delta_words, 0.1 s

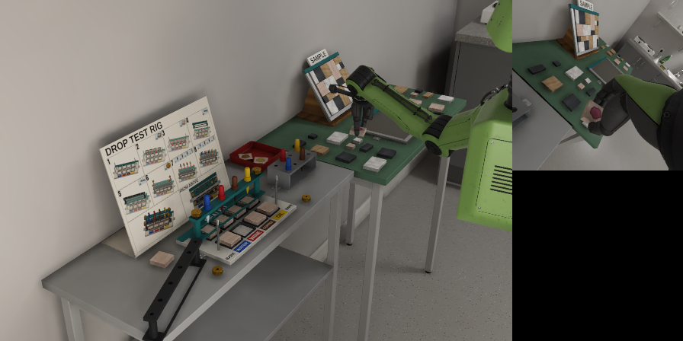R 316 830 1829, 0 100 0, 35 0 94, 39, tips 14 21 124, 23 75 126, 6 75 125, -10 43 56. Base. Camera 972, 0 47 88, 100 0 0

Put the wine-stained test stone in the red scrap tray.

R left 2 down 1 tipaway 0 close 15t501517496i499491499m500492498r500499501 B546501517
